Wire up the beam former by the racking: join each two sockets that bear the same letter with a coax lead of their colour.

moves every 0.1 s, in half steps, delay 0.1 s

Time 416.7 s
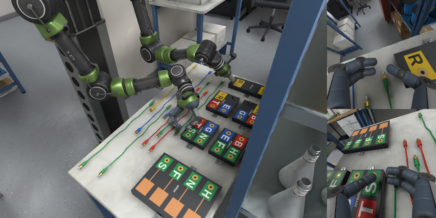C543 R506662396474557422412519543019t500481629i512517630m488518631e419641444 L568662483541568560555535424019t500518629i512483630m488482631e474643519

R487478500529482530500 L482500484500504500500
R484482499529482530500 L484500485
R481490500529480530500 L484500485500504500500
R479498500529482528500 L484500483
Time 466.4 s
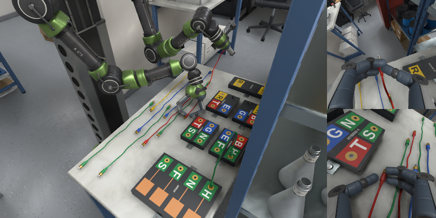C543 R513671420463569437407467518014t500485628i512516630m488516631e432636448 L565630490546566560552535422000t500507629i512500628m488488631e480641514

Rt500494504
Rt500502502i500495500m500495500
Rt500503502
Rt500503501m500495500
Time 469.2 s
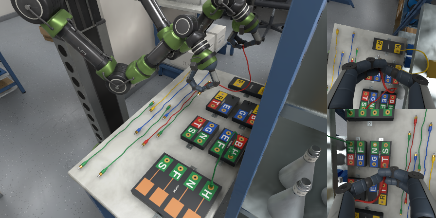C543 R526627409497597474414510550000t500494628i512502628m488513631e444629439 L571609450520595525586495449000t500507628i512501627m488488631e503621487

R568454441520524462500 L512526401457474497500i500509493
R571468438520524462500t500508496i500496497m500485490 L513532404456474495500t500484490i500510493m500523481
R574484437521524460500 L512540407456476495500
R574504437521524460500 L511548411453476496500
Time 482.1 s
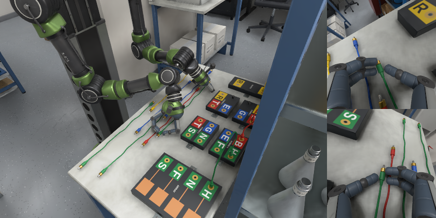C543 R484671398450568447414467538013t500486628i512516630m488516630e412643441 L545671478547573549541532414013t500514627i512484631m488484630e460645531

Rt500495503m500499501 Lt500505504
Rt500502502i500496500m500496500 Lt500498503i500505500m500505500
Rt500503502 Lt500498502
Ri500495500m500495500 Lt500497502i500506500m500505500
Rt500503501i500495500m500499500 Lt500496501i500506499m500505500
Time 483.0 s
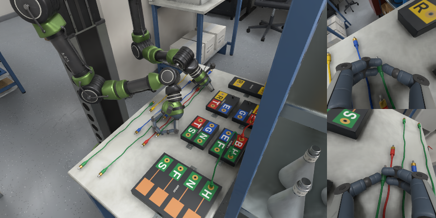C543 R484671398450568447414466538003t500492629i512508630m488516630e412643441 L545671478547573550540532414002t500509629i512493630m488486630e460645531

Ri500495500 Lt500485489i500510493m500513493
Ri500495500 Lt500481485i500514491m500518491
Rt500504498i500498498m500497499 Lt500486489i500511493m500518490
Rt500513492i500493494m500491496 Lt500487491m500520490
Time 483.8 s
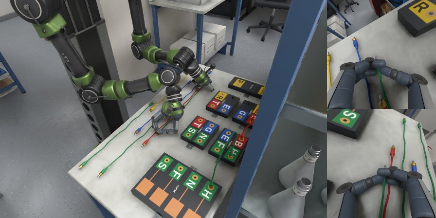C543 R484671398449568447414465538000t500497626i512500628m488516629e412643441 L545671478547573550540532414000t500504625i512499626m488485630e460645531

R503482509500502494500t500515489 L488474490496496501500
R505466510502508486500 L484454483487492500500
R507450512505514476500t500512491i500492495m500485493 L480436471478486504500t500490494i500506496m500518489
R509438513507520469500t500509494i500494497m500488495 L474422461469482507500t500493497i500504498m500516491
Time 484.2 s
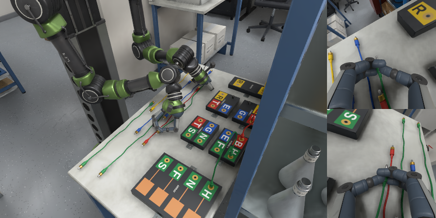C543 R484669399451570448414467539000t500498626i512500627m488516630e412643442 L544668476546575549542531414000t500504625i512500626m488486630e461645530

R509428513507524463500t500506497i500497499m500491497 L470414449464478510500t500496500i500501500m500513493
R510420509509526459500t500505497m500492497 L467410438462476509500t500497500m500512494
R506416506509526457500t500506496m500491496 L465412429462474509500t500496499i500501499m500512493
R504414499511526457500t500507496i500495497 L465416422459474510500
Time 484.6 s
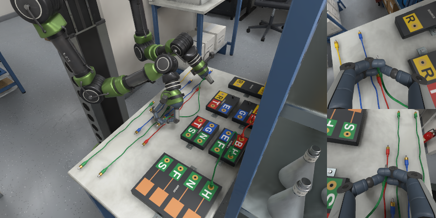C543 R486659401460581457414483548000t500497627i512501629m488516631e414642441 L540655468537585538550516415000t500505627i512498628m488486631e465644524

R500416492511526457500 L465424418459476510500
R499416483510526459500 L464430412459476510500
R496420474509526459500 L464438407461476511500t500495498i500503498m500513492
R493424460509526459500 L467444402459474510500
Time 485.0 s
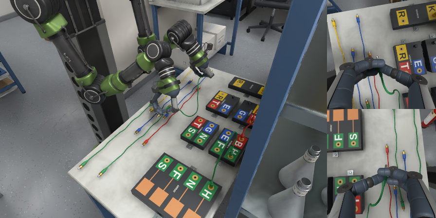C543 R487645400475591468420500560000t500497627i512501629m488516631e416642440 L534643455528593522562500421000t500505628i512498628m488487631e470643514

R491434449509526459500 L468450398459476510500
R492446439511526457500 L472458395460476509500
R493460429511524457500 L472466393460476509500
R494476423509524457500 L475474390459476510500
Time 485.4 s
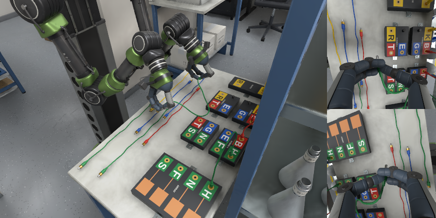C543 R487634393494597475432514572000t500497627i512501629m488516631e418641436 L529634437521598504572487432000t500505628i512498628m488487631e474640504

R497492420509526459500 L478482389459476510500
R502508419509526459500 L483490386459476510500
R507520423509526459500t500509493i500493496m500489495 L488502388460476509500t500494498i500504498m500514491
R512532426509526457500t500511491i500492494m500488494 L495510388460476509500t500495499i500503499
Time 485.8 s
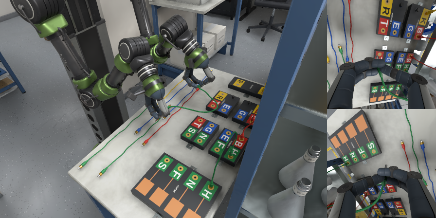C543 R487631380514597481447524582000t500497627i512501629m488516631e415642432 L525631418516597484582478447000t500505628i512498628m488487631e475637496

R516540434509526457500t500513489i500490493m500486493 L501522389458476508500t500493497i500504497m500515489
R521546437509526457500t500514489i500489493m500484492 L506532391457476510500t500491495i500506496m500517488
R523552444509526457500t500515488i500488492m500483491 L513544397457476510500t500489493i500507494m500518486
R527556447509526457500t500516486m500482490 L522554402459476510500t500488492i500509494m500520485
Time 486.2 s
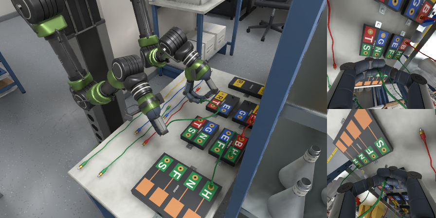C543 R491637368534592483467529590000t500497626i512500628m488516631e409643433 L525634399515592464589472465000t500505628i512499628m488487631e475635492

R529560452509526457500 L530564411459476510500t500486491i500509493m500521484
R531560455509526457500i500489492 L535572419458474508500t500486490i500510493m500522483
R530558463509526459500t500516487 L540576433458474508500t500485490m500523483
R528554469509526459500 L540572445458476508500
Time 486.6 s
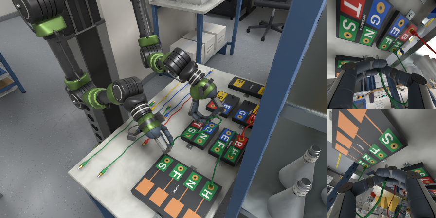C543 R496647359553583482488529595000t500498626i512499628m488516631e403644435 L529643382516583446595472485000t500504627i512501627m488486631e475634490

R525546479508524461500 L535564461462478509500
R520538483507520464500t500513490i500491494m500484492 L531554474466480508500
R514524490504516472500t500510493i500494496m500487494 L521538486475484505500
Rt500507496i500496498m500490496 L512520493t500489494i500507495m500521484
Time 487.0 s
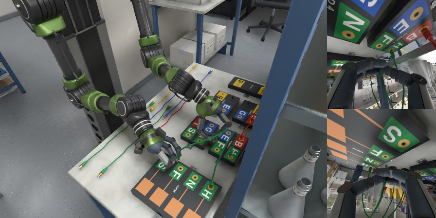C543 R501655354568570477507525597000t500498626i512499628m488516631e400644437 L536654373520570431597475503000t500504627i512501627m488486631e476634490

R502504499t500506496i500497498m500491496 L504506499494496500500t500492497i500504497m500519486
Lt500496500i500501499m500516488
Rt500507496 Lt500497500i500501499m500516489
Ri500495497
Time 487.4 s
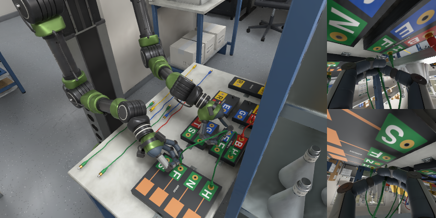C543 R502657353571565475513523597000t500497627i512500629m488516631e399644438 L537657372522566428597477509000t500505628i512500628m488487631e476634491

hold
hold
L501498502
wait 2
L501504504490502497500
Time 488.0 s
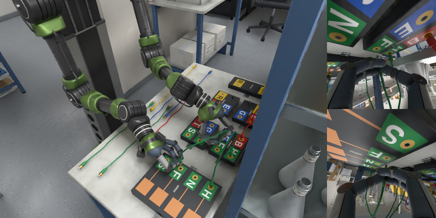C543 R502657353571565475513523596000t500497627i512500629m488516631e399644438 L538657372522566428597477509000t500506629i512499628m488487631e476634491

L500510506483502493500
R498508501499500491500 L501514509476504489500
R496516501496500484500 L500514508477504487500
R496522501496502484500 L498514508482504490500
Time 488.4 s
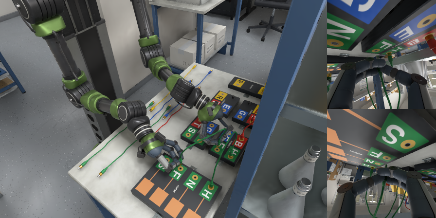C543 R502657353573564475513523596000t500497627i512500629m488516631e399644438 L538658373524558422596474509000t500506629i512499628m488487631e475636494

R498520501497502489500 L497514503
R499518502 L497516503
R499516502 L499516502
hold
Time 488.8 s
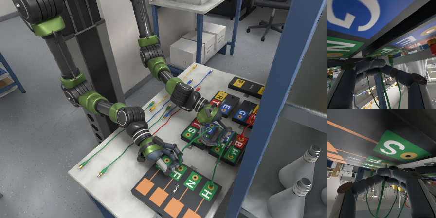C543 R502661353576559473516523596000t500497627i512500629m488516631e397645440 L538661373524553419595471510000t500506629i512499628m488487631e474637497

hold
Rt500509494i500493496m500489495 Lt500493497i500504497m500517487
Rt500511492i500492495m500487494 Lt500491496i500506496m500519486
Rt500513490i500490493m500485492 Lt500489494i500507495m500520484
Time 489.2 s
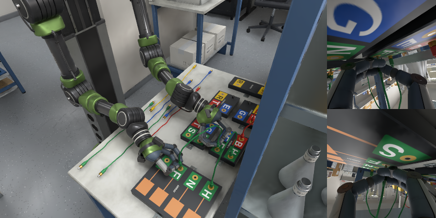C543 R502661353577558473516523596000t500497627i512500629m488516631e396645440 L538661373524552418595471510000t500505629i512499628m488487631e474637497

Rt500515488i500489492m500484491 Lt500487493i500508494m500521483
Rt500516486i500488491m500482490 Lt500486491i500509493m500523482
Rt500517486i500488491 Lt500485491i500510493m500524481
R499504502m500481490 L499506502i500510493m500524480
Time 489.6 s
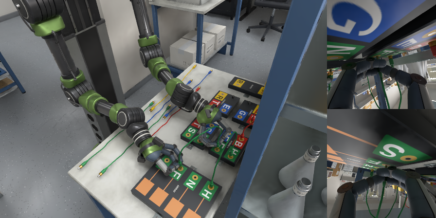C543 R502661353577558473516523596000t500498627i512498628m488516631e396645440 L538661373524552418595471510000t500504628i512501627m488486631e474637497

R499508502 L499510502
R499512502501500504500 L501512502506500502500
R499516502503500509500 L501516504515500505500
R500518500506500514500 L501518504523500507500
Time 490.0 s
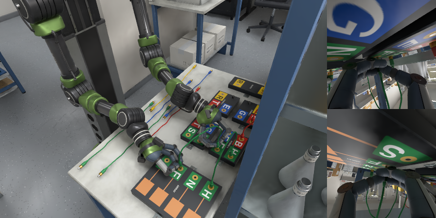C543 R502662353576559473516523596000t500498626i512498628m488516631e397645440 L538662373524553419595471509000t500504628i512502627m488486631e474637496

R502520501507500519500 L501520504529500507500
R501520502505498516500 L501520504527500506500
R499522502 L501520504
R498524501502500507500 L501522504
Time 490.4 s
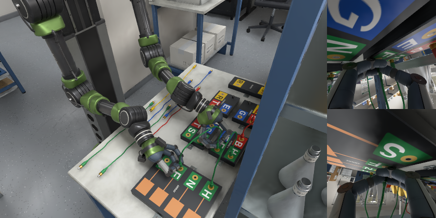C543 R502663353572565475514522597000t500498626i512498628m488516631e399644438 L538663373522564427596474506000t500504628i512502627m488486631e476635493

R498528501 L501524504506500502500
R499534504m500481490 L501530504
R499538504 L502536507t500486492m500525479
R499540502 L502540507t500482484m500521488
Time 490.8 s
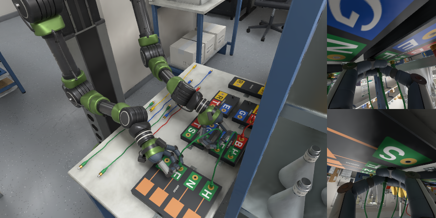C543 R502664353571566475514522597000t500498626i512497628m488516631e399644438 L537664373521566428597475505000t500505628i512502627m488486631e476634491

R499546502 L502546507
R498548501 L502550507
hold
R498534499 L502536507
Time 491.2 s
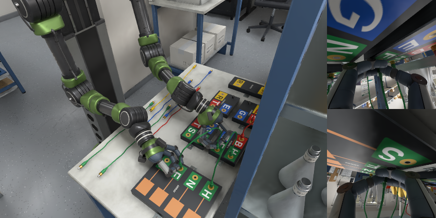C543 R502664353572565475514522597000t500497626i512497627m488516631e400644438 L537664373521565427597475505000t500505628i512503626m488487631e476634491

R498510499 L502512507
R498498499 L502500507
L502498507
hold
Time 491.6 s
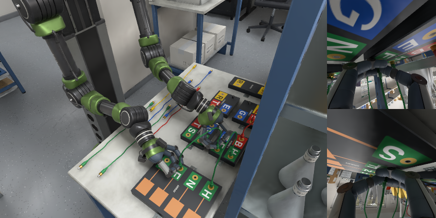C543 R502664353570567476514521597000t500498626i512497627m488516631e400645437 L538664373521567429597475505000t500504627i512502626m488486632e476635491

R499498504
R496498505
hold
hold
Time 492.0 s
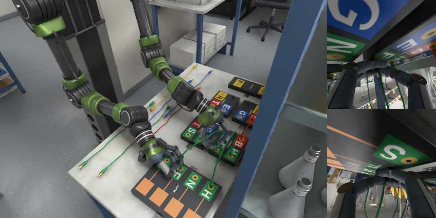C543 R502664353570567476513521597000t500498626i512497628m488516631e400645438 L538664373521567429597475505000t500504627i512502627m488486632e476635492

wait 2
Rt500511492i500493495m500487494 Lt500488491i500505496m500515492
R497498503t500503498i500498499m500496499 Lt500497498i500501499m500504498
R496496505t500499500i500501500m500501500 L500498508t500501500i500499500m500499500
R497496503t500498500i500502499m500502500 L500496508t500503500i500498500m500498500
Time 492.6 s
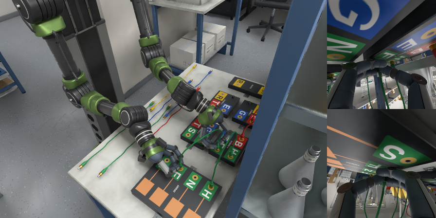C543 R502663353570567476513521597000t500497627i512499629m488516632e399644438 L538663373521567429597475505000t500505628i512501627m488486632e476635492

R495494503t500497500i500502499m500504500 L500496508t500503500i500497500m500497500
R493492504t500493500i500506499m500505499 L497494510t500506500i500493500m500495499
R487490509t500487501i500515501m500509499 L488488519t500511501i500485502m500491498
R479488514t500488502i500516502m500505499 L479484533t500510502i500485503m500495499
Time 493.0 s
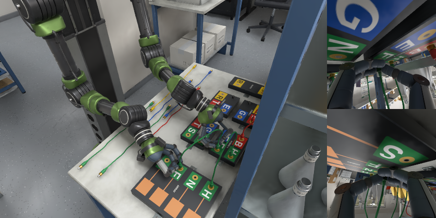C543 R501663353570567476513521597002t500492627i512503628m488521631e399645438 L538663374521567429597475505003t500509628i512497627m488482632e476635493

R470484522498496508500t500491502m500501500 L469478547507500498500m500500499
R462482528493494515500m500496500 L465474560513502498500t500504501i500494502m500504500
R457478531490490526500t500498501m500494500 L461468572524504497500i500497501
R455476536488486534500m500494500 L462468583533506495500
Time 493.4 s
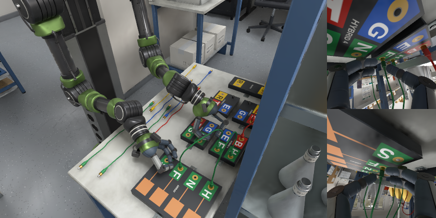C543 R496660356567570476510524597021t500482629i512517630m488523631e396645441 L533659382522570432596474503019t500518629i512484630m488480631e473638498

R454474540486484540500 L464466589539506495500
R455472543485482541500i500501500m500498500 L469470595541508496500m500501499
R457474545486480544500 L476470597543508496500
R458474548488480545500 L482474599543508496500
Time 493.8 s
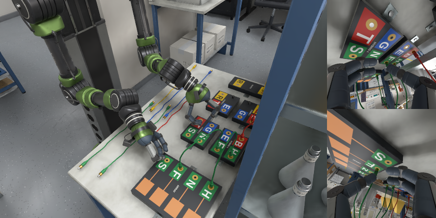C543 R488657362553581475495532595019t500481629i512517630m488518631e393645443 L527655397521582447596471494020t500519629i512483630m488482631e470640504

R461476551488478545500 L488476599542510498500
R463476551489478543500 L492480600542510498500
R468478555489478543500 L498482602542512498500
R472478558491478541500 L502482601542512498500
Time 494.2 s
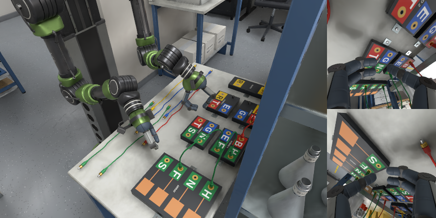C543 R481653370535590474475535590020t500481629i512518630m488518631e392645444 L525651413520592467595473482019t500519629i512483630m488482630e469641507

R475480561491476541500 L508486603542514500500
R479480563491474541500 L511488602541514502500
R484482564491474541500 L514490603539516502500
R490484566492472539500 L517492601540518500500
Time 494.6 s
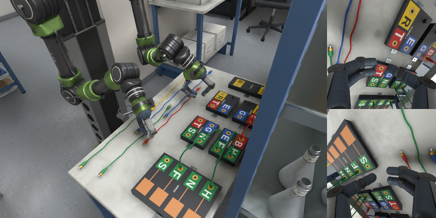C543 R477650380516595472455532584020t500481629i512518630m488518631e392645444 L526649430518598488593479469019t500519629i512483630m488482630e469642510

R498488568492472539500 L519494600538520499500
R502492570492470539500 L522498599538520499500
R508496569493470537500 L524498599537520501500
R510498568495470538500 L528500599537520501500
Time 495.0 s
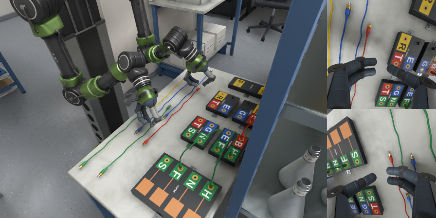C543 R476648391499595469436523573020t500481629i512518630m488518631e395645443 L530648447518598507588487455019t500519629i512483630m488482630e469643514

R517500568493470537500 L530504599537522501500
R521504567493468537500 L531506597536524499500
R526508566493468536500 L533508596536524499500
R527512563493468536500 L533510596534524498500
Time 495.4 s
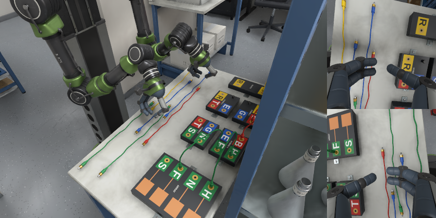C543 R479648402485592463420511560020t500481629i512518630m488518631e399645442 L535649464520595525582498442019t500519629i512483630m488482630e468644519

R529514561492468533500 L536512595534524498500
R532518558492466533500 L536516595534526498500
R533522556492466533500 L539518591534526498500
R534528554492466533500 L539522591534526498500
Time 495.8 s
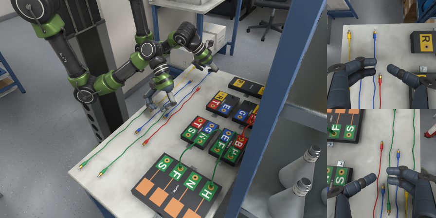C543 R484651412475586455410497543020t500481629i512518630m488518631e405644443 L541651480525588539573510432019t500519629i512483630m488482630e466644524

R533534550490466533500 L539528590533528495500
R533540544491464531500 L539534585533528495500
R527542535491464531500 L533540575533528495500
R519542527491464531500 L528542559531526495500
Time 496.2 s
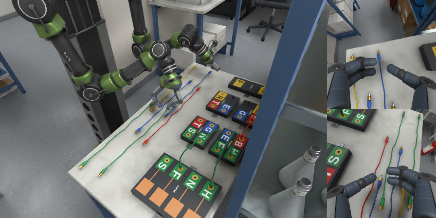C543 R489656419469577444405481525020t500481629i512518630m488518631e410643445 L548656495534579551562522425019t500519629i512483630m488482630e461645530

R512538516490468526500 L519544541529524494500
R506532508491474522500 L511540524523520494500
R501520504 L503526511516514496500
R498510501498492508500 L499512504
